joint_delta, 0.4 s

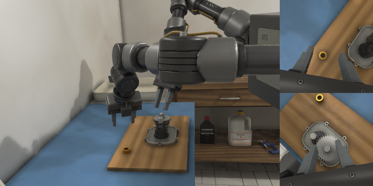R joints -45 134 22 141 -22 -20 -58, 435 -269 137, 39 31 -87, 62 -79 0, 38. L joints 94 -4 -97 67 -54 10 -94, 586 -150 138, 9 -50 -86, -99 -17 0, 54. Torso joints 692. Camera 572 786 511, -5 -96 -28, -99 8 -8

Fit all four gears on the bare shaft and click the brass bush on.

R690413429471423658467500 L417517493553551342594500
